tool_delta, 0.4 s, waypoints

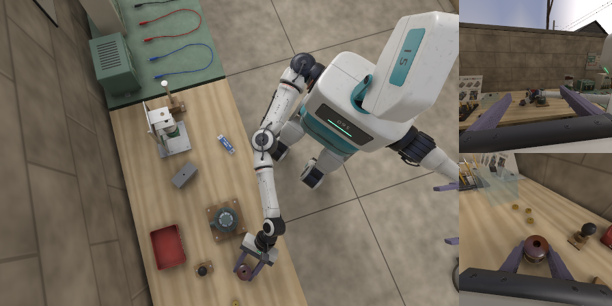R 63 1090 -195, -37 64 -67, -88 0 48, 54. L 584 714 14, -99 8 -14, -15 -16 97, 128. Base. Camera 1114, 1 97 25, 100 -1 0

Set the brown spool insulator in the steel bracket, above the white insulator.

R507501474501500499490 L500500500 B500500500
